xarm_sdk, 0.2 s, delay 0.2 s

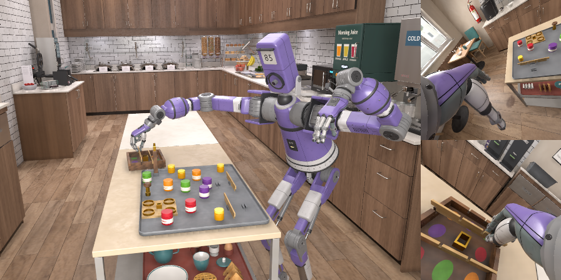R 567 -615 69, 5 -1 -100, 90 -44 5, 0, tips 15 41 125, 24 56 125, 6 56 125, -10 42 56. L 388 392 300, 0 0 -100, -100 0 0, 96, tips 15 12 123, 21 -106 124, 4 -106 125, -13 -107 122. Base. Camera 1498 1055 632, -63 -73 -27, -75 66 -2
right.set_servo_cartesian([567.1, -615.0, 69.0, 177.3, -0.6, 63.9])
right.set_gripper_position(1)
right.move_thumb(14.9, 40.7, 124.7)
right.move_index(23.6, 55.7, 125.4)
right.move_middle(6.1, 56.1, 125.1)
right.move_ring(-9.9, 42.2, 56.0)
left.set_servo_cartesian([388.5, 391.8, 300.0, 180.0, 0.0, -90.0])
left.set_gripper_position(850)
left.move_thumb(15.0, 12.0, 123.1)
left.move_index(21.1, -105.7, 124.2)
left.move_middle(4.0, -106.2, 125.3)
left.move_ring(-12.5, -106.9, 121.5)
base.move(0.0, 0.0, 0.0)

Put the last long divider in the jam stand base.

right.set_servo_cartesian([567.0, -614.6, 59.7, 177.2, -0.6, 63.6])
right.set_gripper_position(0)
right.move_thumb(16.2, 55.6, 119.5)
right.move_index(21.9, 47.6, 122.1)
right.move_middle(5.9, 49.6, 121.9)
right.move_ring(-9.9, 43.2, 56.0)
left.set_servo_cartesian([388.3, 391.7, 300.0, 180.0, 0.0, -90.0])
base.move(0.0, 0.1, 0.0)
